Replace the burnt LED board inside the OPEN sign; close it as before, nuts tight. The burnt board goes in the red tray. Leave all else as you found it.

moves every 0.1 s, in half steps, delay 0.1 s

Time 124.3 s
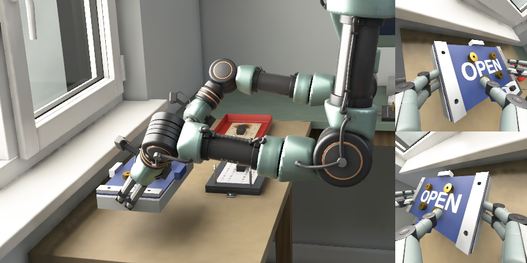C517 R477625620438566458490546588072t500456645i512546646m488545646e590590623 L463625571470566569555453569073t500544646i512454646m488454646e557590509

Ri500473497m500474498 Li500526497m500527497
Ri500473497 Lm500527497
Ri500473497 Li500526497m500527497
R496492480i500473497 Lm500528497 B499494500
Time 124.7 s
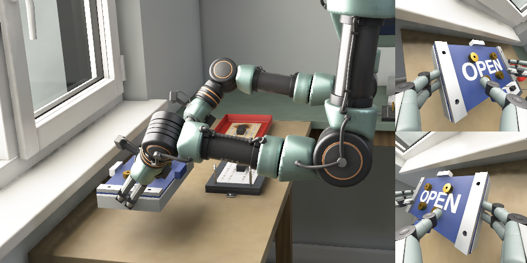C517 R477625621438566458490546588071t500456645i512544646m488544646e590590623 L463625571470566569555453569072t500544646i512455646m488455646e557590509

Rm500475497 Li500526497 B498483500
Rm500475497 Li500526497m500528496 B497470500
Li500527497 B496460500
Rm500474497 Lm500529496 B495451499
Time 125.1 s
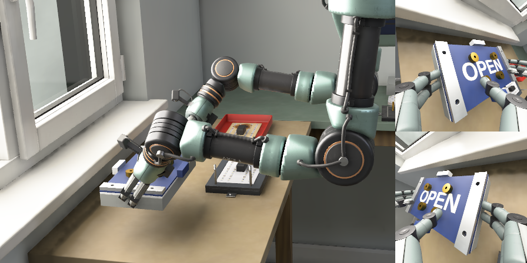C517 R479625625438567458490545588070t500456645i512544646m488544646e592590629 L465625576470566569555453569072t500544646i512456646m488455646e559590515

Ri500473496 B494444499
B493439500
B493436500
Li500526497m500528496 B493437499
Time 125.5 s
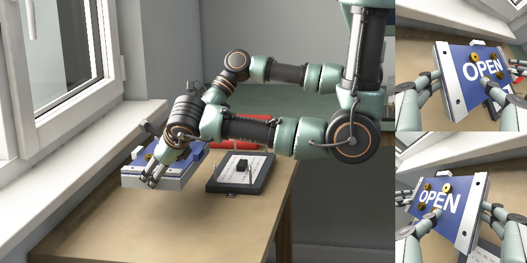C517 R489625650438567458490546588070t500456645i512544646m488544646e602590652 L474625600470567568555454569071t500544646i512457646m488456646e568590537

Ri500472496 B493439499
B494445500
B495450500
Lm500528496 B496459500
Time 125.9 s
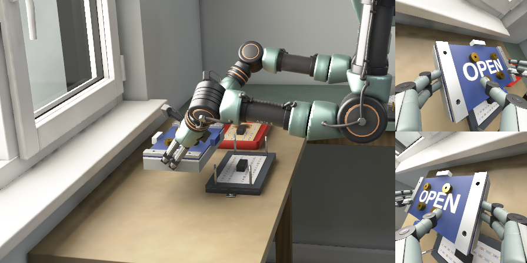C517 R499625675438567458490546588070t500456645i512544646m488543646e612590677 L485625626470567568555454569070t500544646i512457646m488457646e579590562

B497468499
B498480499
hold
Lm500528496
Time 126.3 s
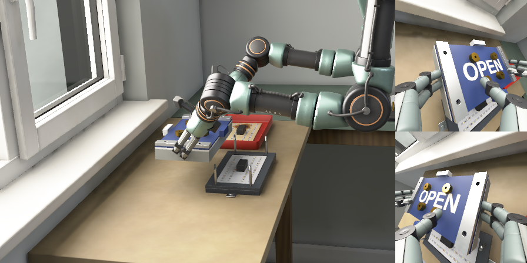C517 R505625690438566458490546588070t500456645i512544646m488543646e617590690 L490625640470567568556454569070t500544646i512457646m488457646e584590576

hold
Rm500474497
Ri500471496
hold
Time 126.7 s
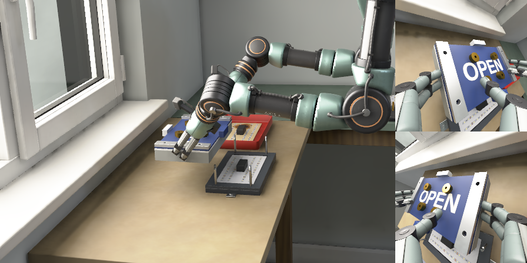C517 R504625688438567459490546588070t500456645i512544646m488543646e617590690 L490625638470566569555453569070t500544646i512457646m488457646e584590576

hold
hold
hold
hold
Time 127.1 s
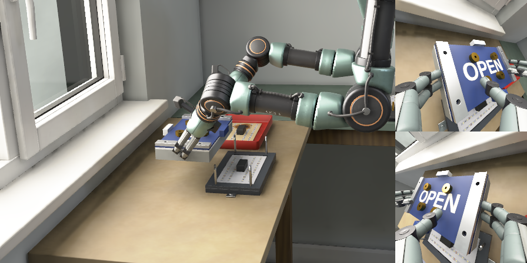C517 R505625689438567459490546588070t500456645i512543646m488543647e617590690 L490625639470567568555454569070t500544646i512457646m488457646e584590576

Rm500474496
hold
hold
hold
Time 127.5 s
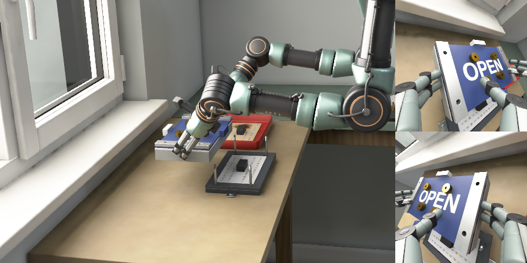C517 R504625689438567459490546588069t500456645i512543646m488543646e617590690 L490625639470567568555454569070t500544646i512457646m488457646e584590576

R517490474 L530492519
R540490471 L552490516
R557490471m500474497 L569490515
R563490471491496501500 L575488515
